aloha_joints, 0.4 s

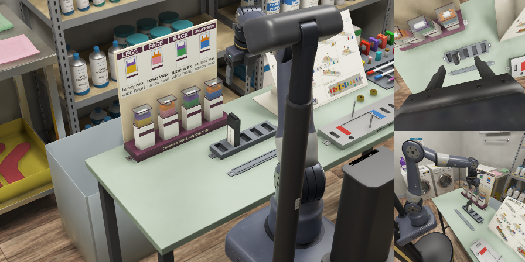R joints 21 23 77 4 71 -21, 513 -156 264, 18 0 -98, -1 -100 0, 72. Torso joints 510. Base. Camera -764 875 1245, 67 -45 -59, -57 -82 -2
[0.360, 0.404, 1.339, 0.065, 1.231, -0.363, 0.65, 0.510, 0.000, 0.000, 0.000]

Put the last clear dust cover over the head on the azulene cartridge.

done
